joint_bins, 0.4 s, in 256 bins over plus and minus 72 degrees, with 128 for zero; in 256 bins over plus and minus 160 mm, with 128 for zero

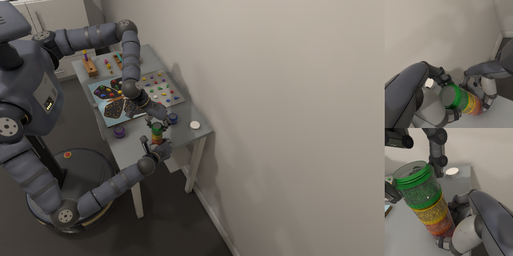R joints 44 36 -55 89 90 -44 21, 550 -31 22, -30 70 -65, 92 39 -1, 40, tips 16 16 124, 24 73 125, 6 71 125, -10 43 56, -22 42 51. L joints 101 18 -101 102 61 -75 85, 545 -20 134, 0 1 -100, -99 11 0, 41, tips 15 -16 124, 24 -73 125, 6 -73 125, -10 -43 55, -22 -42 51. Torso joints 621. Base. Camera 598 -685 1021, 9 60 -79, 99 0 11

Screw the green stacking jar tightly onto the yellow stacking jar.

138 114 131 99 151 96 86 67 128 128 128 128 128 128 128 128 128 128 128 128 128 128 128 124 141 132 121 160 166 37 71 128 128 128 128 128 128 128 128 128 128 128 128 128 128 128 128 128 128 128
